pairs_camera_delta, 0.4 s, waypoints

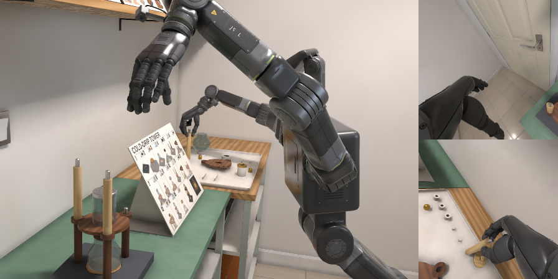R -95 -27 2054, -10 97 23, -96 -3 -27, 11, tips 14 32 124, 24 59 126, 6 58 125, -10 40 61, -21 39 55. L -111 -72 833, -6 97 23, 43 -18 89, 96, tips 15 12 123, 21 -106 124, 4 -106 125, -13 -107 122, -28 -104 102. Base. Camera 597, 6 -97 -23

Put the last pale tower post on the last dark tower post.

R: position x=+10 y=-55 z=-59 rotation rx=-0.2 ry=+1.2 rz=+0.2 grip=-11 thumb thumb_x=+3 thumb_y=+19 thumb_z=-6 index index_x=-2 index_y=-11 index_z=-4 middle middle_x=-1 middle_y=-8 middle_z=-4 ring ring_x=+0 ring_y=+1 ring_z=-3 little little_x=+0 little_y=+1 little_z=-3 | L: position x=+0 y=+0 z=+0 | base forward=+0 left=+0 turn_left=+0.0
